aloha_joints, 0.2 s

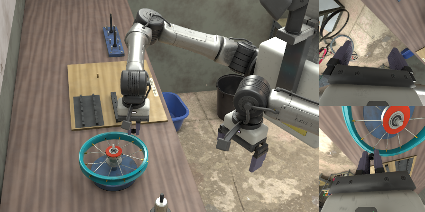R joints 114 42 -110 96 -73 84 -1, 548 -232 996, 0 0 -100, 78 -62 0, 14. L joints 122 32 -98 94 118 -97 62, 500 136 1139, 0 0 -100, 0 -100 0, 94. Torso joints 223. Base. Camera 1157 561 1830, -54 -60 -60, -77 64 5
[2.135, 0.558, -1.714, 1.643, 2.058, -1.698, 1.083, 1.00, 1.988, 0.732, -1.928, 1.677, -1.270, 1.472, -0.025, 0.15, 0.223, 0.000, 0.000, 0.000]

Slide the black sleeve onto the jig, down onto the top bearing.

[2.136, 0.558, -1.713, 1.642, 2.059, -1.699, 1.082, 1.00, 1.960, 0.615, -1.915, 1.423, -1.246, 1.508, -0.155, 0.00, 0.223, 0.000, 0.000, 0.000]
